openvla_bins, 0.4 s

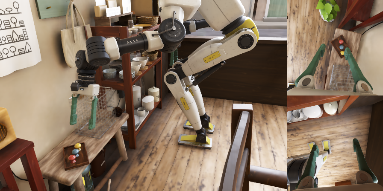R 237 -264 1711, 4 91 42, 36 -40 84, 124. L -244 110 874, -12 98 16, -94 -17 29, 70. Camera 951, -4 -91 -42

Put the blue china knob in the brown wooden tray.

128 128 128 128 128 128 255 130 126 126 128 128 128 144
